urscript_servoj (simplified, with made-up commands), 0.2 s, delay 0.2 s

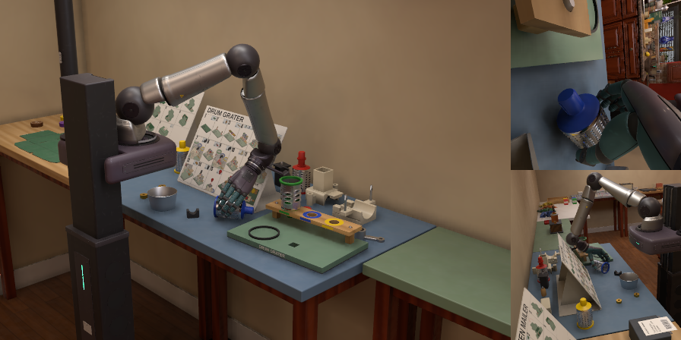R joints 47 67 27 98 139 -77 -38, 296 -159 919, -31 47 -82, -83 -55 0, 78, tips 15 0 124, 21 93 125, 4 93 125, -12 93 122, -28 94 107. Torso joints 850. Base. Camera -1103 -1706 1759, 66 68 -32, 72 -70 0
servoj([0.8220, 1.1703, 0.4760, 1.7105, 2.4210, -1.3508, -0.6685])
rq_move(49)
set_thumb([0.015, 0.000, 0.124])
set_index([0.021, 0.093, 0.125])
set_middle([0.004, 0.093, 0.125])
set_ring([-0.012, 0.093, 0.122])
set_little([-0.028, 0.094, 0.107])
set_torso([0.850])
set_base([0.000, 0.000, 0.0000])

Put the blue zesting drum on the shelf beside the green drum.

servoj([0.7429, 1.0582, 0.4336, 1.8880, 2.3188, -1.1397, -0.3814])
rq_move(48)
set_thumb([0.015, 0.001, 0.124])
set_index([0.021, 0.094, 0.125])
set_ring([-0.012, 0.094, 0.122])
